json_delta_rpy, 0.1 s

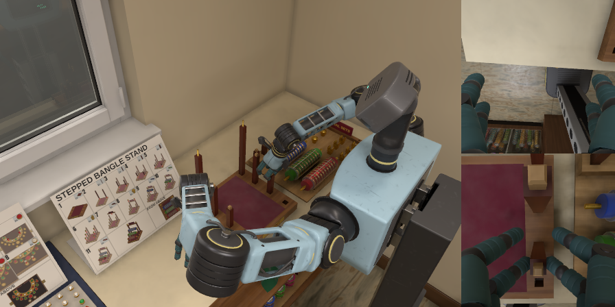R 462 -152 130, 31 -2 -95, -7 -100 0, 30, tips 19 -23 131, 19 23 131, -19 15 129, -19 -15 129. L 368 300 256, 0 0 -100, 0 -100 0, 112, tips 19 66 131, 19 -66 131, -19 -66 131, -19 66 131. Base. Camera -126 751 1174, 48 -57 -66, -76 -65 0

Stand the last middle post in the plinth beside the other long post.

{"right": {"grip": 0.27}}
